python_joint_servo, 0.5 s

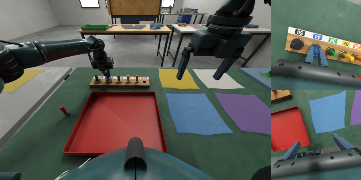R joints 133 50 -104 113 -57 98 -118, 365 -201 258, 0 0 -100, 0 -100 0, 110. L joints 100 28 -105 69 -89 72 42, 629 182 87, 27 0 -96, 1 -100 0, 16. Torso joints 317. Base. Head 0 43. Camera 112 0 431, 73 0 -68, 0 -100 0
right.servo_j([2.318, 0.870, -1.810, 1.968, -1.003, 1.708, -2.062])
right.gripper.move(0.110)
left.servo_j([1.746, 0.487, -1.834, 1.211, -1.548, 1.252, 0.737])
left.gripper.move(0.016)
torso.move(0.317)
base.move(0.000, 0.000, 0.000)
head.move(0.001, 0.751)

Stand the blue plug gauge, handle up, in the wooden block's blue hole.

right.servo_j([2.319, 0.871, -1.810, 1.969, -1.003, 1.707, -2.062])
left.servo_j([1.735, 0.491, -1.837, 1.219, -1.557, 1.240, 0.743])
left.gripper.move(0.010)
